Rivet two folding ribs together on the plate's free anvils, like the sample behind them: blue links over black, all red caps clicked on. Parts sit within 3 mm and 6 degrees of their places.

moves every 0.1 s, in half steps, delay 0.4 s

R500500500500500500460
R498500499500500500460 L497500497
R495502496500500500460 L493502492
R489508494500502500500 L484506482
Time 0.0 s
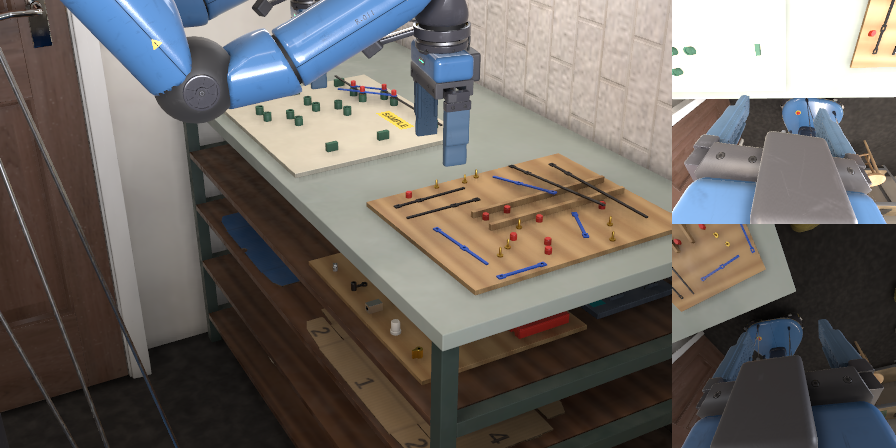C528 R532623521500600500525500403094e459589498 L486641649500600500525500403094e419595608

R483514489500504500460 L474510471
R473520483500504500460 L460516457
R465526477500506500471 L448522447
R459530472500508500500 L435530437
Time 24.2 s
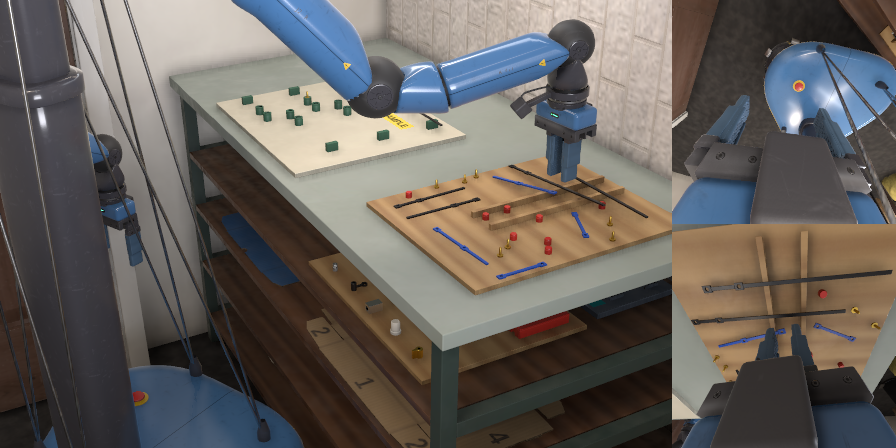C528 R596674602502600502554501416022e516625593 L380740667500600500579500439094e340635615

R527514463
R516512478
R508508490
R503504497
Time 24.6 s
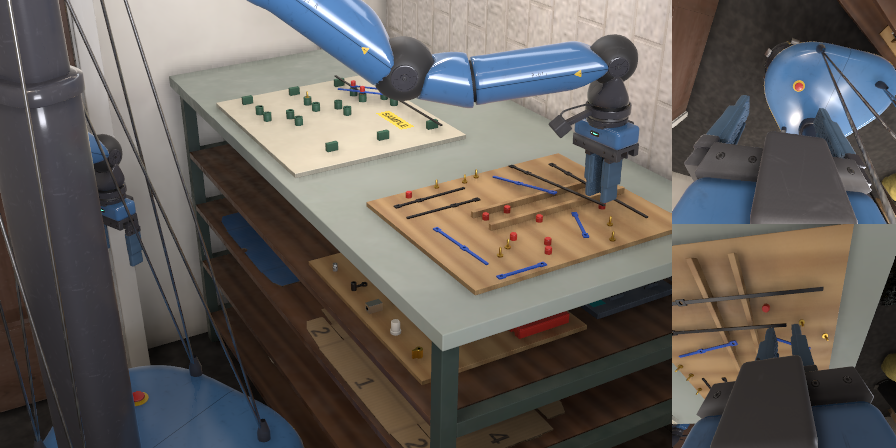C528 R607676587502600502552501415022e525615587 L380740667500600500579500439094e340635615

hold
hold
R498510499500500500496
R498520499
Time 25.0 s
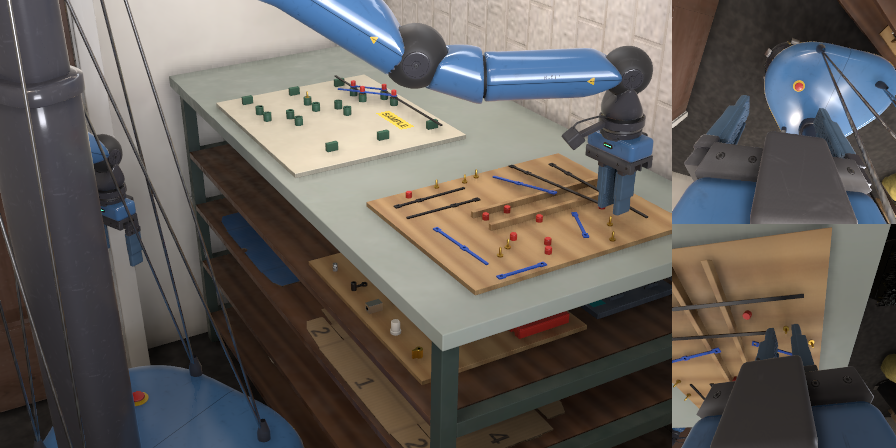C528 R609678584502600502552500415022e528611585 L380740667500600500579500439094e340635615

R500520500
R500516500
R500512500
R500508500
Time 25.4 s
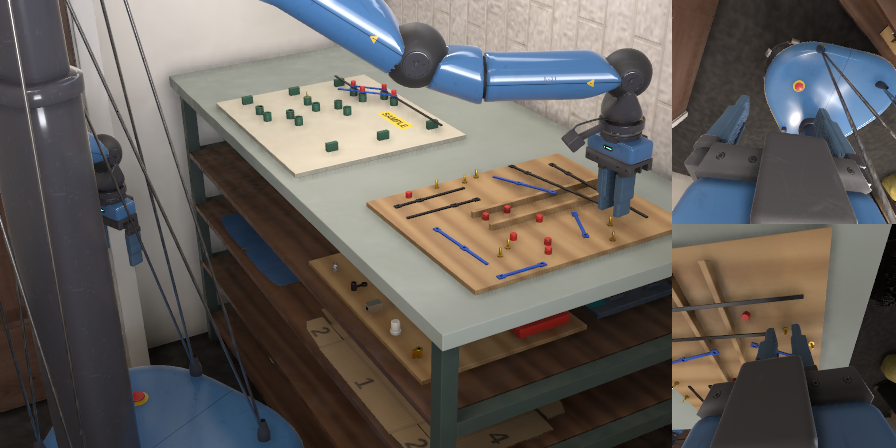C528 R609681584502600502552500415022e528611585 L380740667500600500579500439094e340635615

hold
R500502500
R500500500501500498488
hold
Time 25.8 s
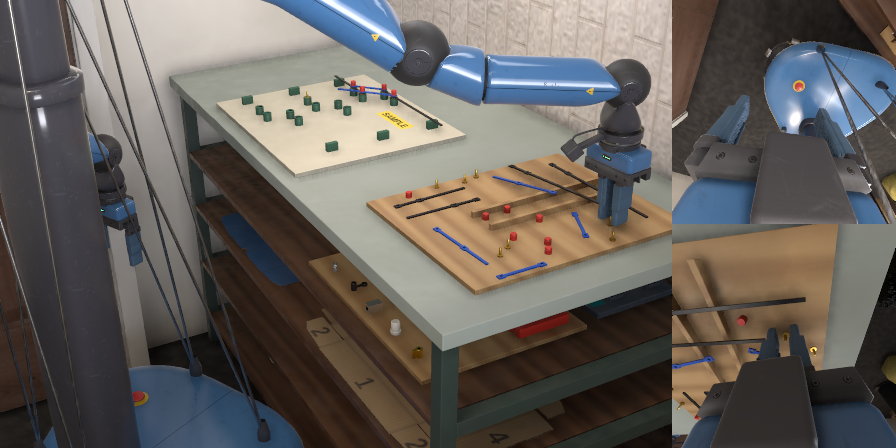C528 R609683584502600502552500415018e529610585 L380740667500600500579500439094e340635615

hold
hold
hold
hold
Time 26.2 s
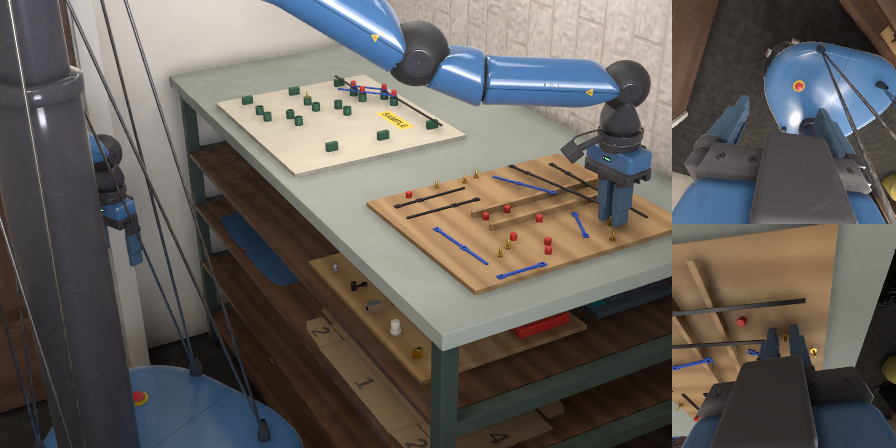C528 R609684584503600502552500415018e528611585 L380740667500600500579500439094e340635615

R500500500500500500497
hold
hold
hold
